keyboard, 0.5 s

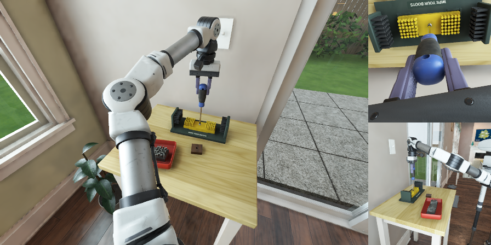R 78 287 574, 0 100 1, -99 0 16, 32. Base. Head -14 38. Camera 503, 0 62 78, 100 0 0

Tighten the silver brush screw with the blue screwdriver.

> e63 x9
